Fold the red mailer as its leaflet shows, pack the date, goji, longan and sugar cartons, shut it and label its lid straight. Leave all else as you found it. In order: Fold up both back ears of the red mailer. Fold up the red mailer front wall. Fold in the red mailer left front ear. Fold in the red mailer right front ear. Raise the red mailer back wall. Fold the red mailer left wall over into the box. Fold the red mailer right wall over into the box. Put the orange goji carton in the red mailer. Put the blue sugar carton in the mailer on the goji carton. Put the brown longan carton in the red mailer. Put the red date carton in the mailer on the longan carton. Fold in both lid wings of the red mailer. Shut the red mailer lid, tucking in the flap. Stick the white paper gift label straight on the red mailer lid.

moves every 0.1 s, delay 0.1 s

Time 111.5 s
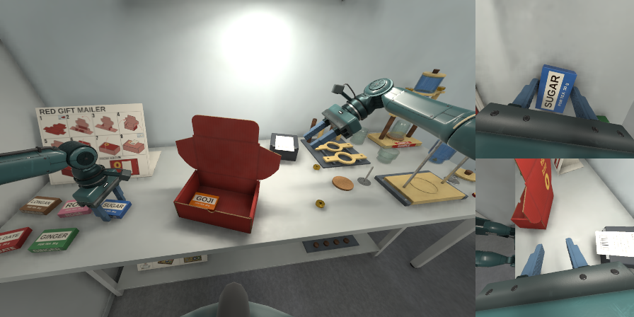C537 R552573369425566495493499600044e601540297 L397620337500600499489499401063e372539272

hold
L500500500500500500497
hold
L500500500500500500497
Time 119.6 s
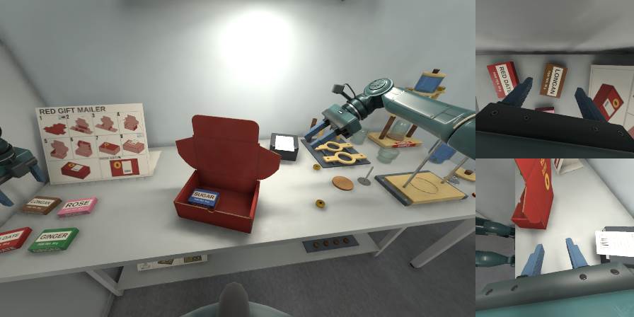C537 R552573369425566495493499600044e601540297 L335603341480598503510499599082e371536270

L502532502500501500497
L502531501
L500524500500500500497
L499516500
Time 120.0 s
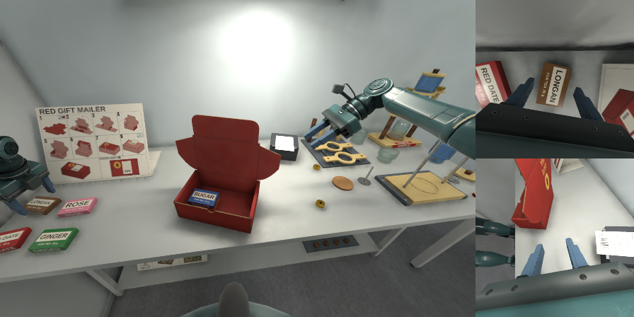C537 R552573369425566495493499600044e601540297 L335616341480598503511500599075e372541272

L500507500500500500497
hold
L500500500
L500500500500500500497
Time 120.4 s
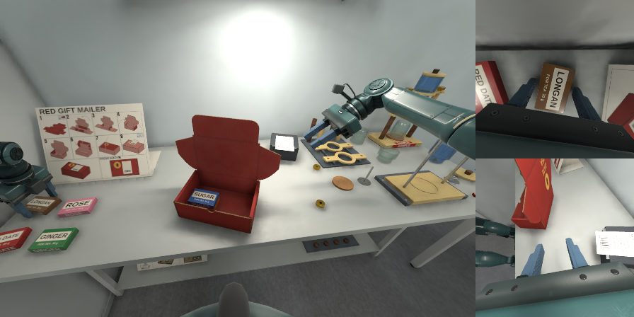C537 R552573369425566495493499600044e601540297 L335619341480598503511500599072e373543273

hold
L500500500500500500497
hold
L500500500500500500497
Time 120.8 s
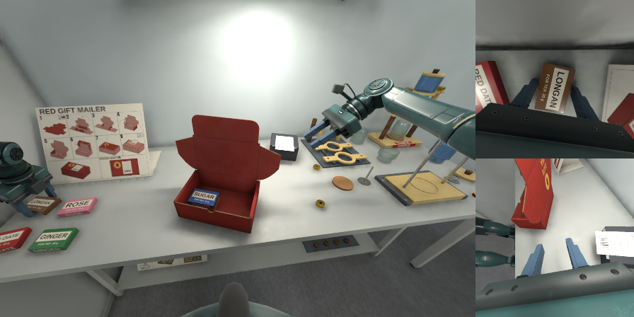C537 R552573369425566495493499600044e601540297 L335619341480598502511500599066e373543273

hold
L500500500500500500497
hold
L500500500500500500497
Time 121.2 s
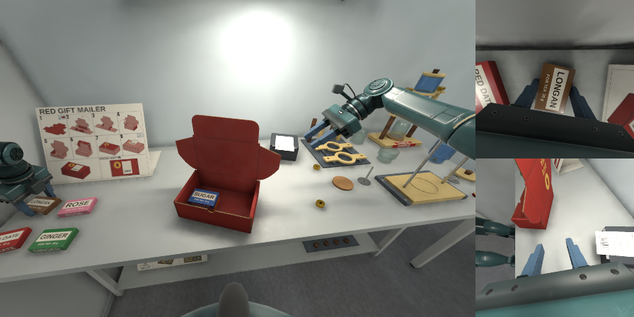C537 R552573369425566495493499600044e601540297 L335619341480598502511500599060e373543273

hold
L500500500500500500497
hold
L500500500500500500497
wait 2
L500490500500500500497
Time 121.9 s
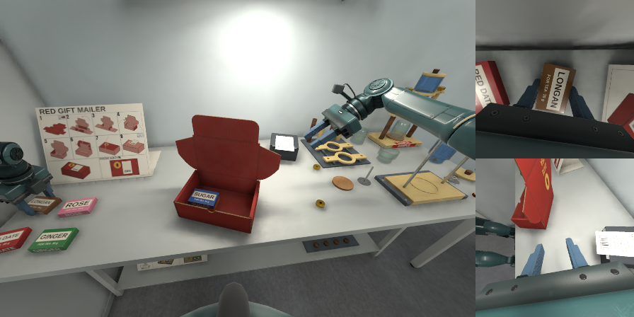C537 R552573369425566495493499600044e601540297 L335619341480598502511500599055e373543273

L502478500
L512465500
L525458499500501500500
L541466499e494481484
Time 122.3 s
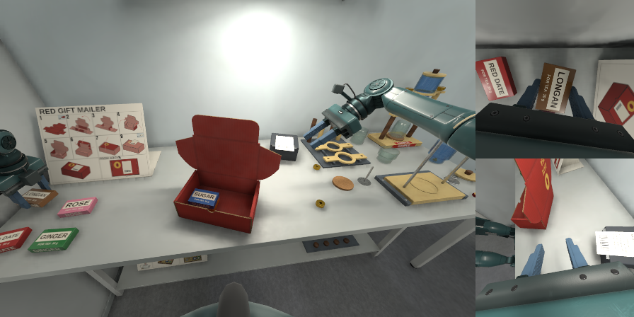C537 R552573369425566495493499600044e601540297 L341606341480598503512500599055e370538268

L553479498500501500500
L557487498
L559488498500501500500
L560489499499502500500
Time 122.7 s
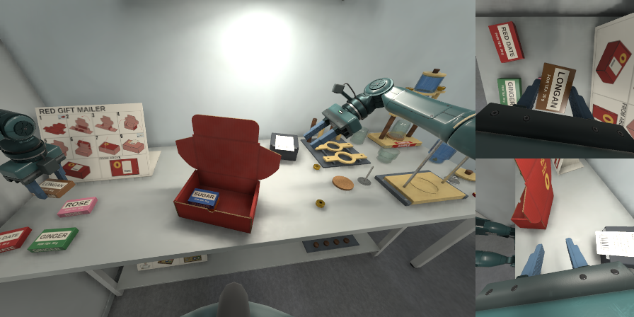C537 R552573369425566495493499600044e601540297 L362598341479598504513499599055e369534265

L559488499e506491510
L560488499500502499500e508489513
L559488498e510488515
L559489498500501499500
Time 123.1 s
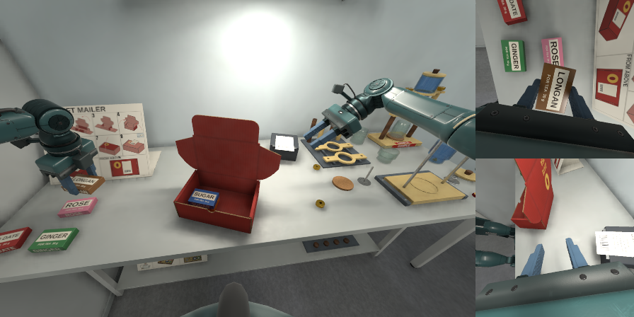C537 R552573369425566495493499600044e601540297 L391593340479598504516499599055e372529270

L559489498499501499500
L559491499499502500500
L560494499e522489526
L560498498500501499500e526488527
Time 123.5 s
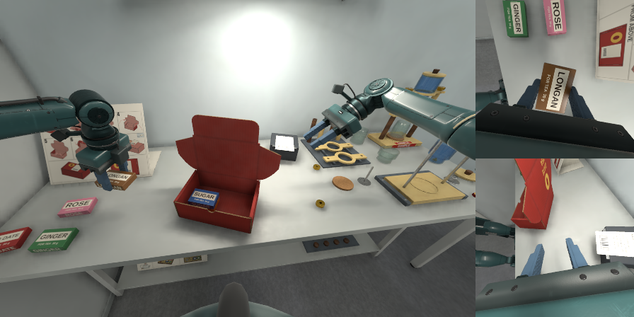C537 R552573369425566495493499600044e601540297 L417589339479598504518500598055e380524280

L560500498500501499500e529490528
L560502498500502500500e533493529
L560502499e536495528
L559502499500501499500e539497527
